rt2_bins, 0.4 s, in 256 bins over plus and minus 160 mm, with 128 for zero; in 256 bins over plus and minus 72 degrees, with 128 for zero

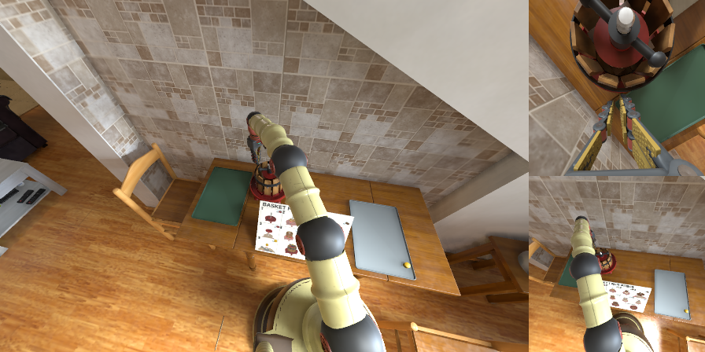R 797 312 938, -1 0 -100, -78 63 0, 12. Base. Camera 57 203 1748, 61 5 -79, 9 -100 0

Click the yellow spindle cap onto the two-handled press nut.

0 125 125 127 128 128 128 232 128 128 128
